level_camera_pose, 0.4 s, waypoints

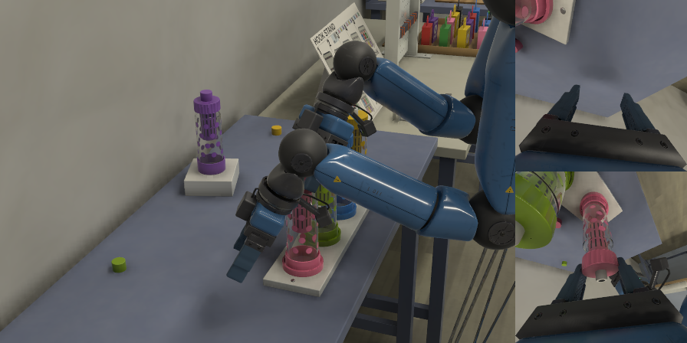R 50 591 1175, -46 82 -33, 58 0 -82, 57. L -56 679 1055, -48 88 5, -11 0 -99, 75. Base. Camera 793, -2 44 90, 100 4 0
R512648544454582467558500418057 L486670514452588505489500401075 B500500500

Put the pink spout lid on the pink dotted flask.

R512651544454582467558500418047
